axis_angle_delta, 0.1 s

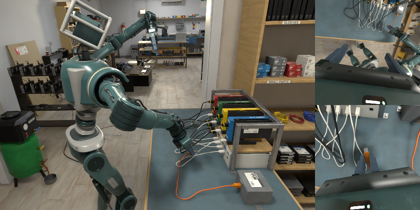R 330 -456 925, 49 -11 -86, -21 -98 0, 14. L 453 10 1329, -9 -43 -90, -58 -71 40, 110. Base. Camera -247 -1049 1514, 51 77 -39, 83 -56 -3

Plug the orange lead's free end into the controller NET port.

right position: 2.6 -2.1 -1.1; rotation: 0.00 0.00 -1.00 14.5; gripper: 0.0
left position: 0.0 0.0 0.0
base: 0.0 0.0 0.0
